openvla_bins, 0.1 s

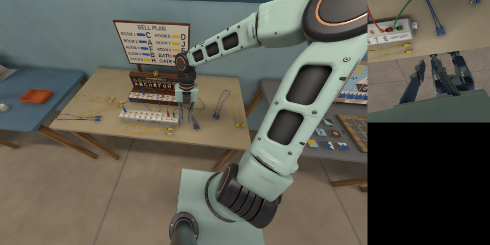R 10 -21 636, -1 71 71, 100 -1 2, 25. Base. Camera 687, 0 -55 -84

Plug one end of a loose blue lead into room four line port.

139 122 142 103 127 126 46 128 128 128
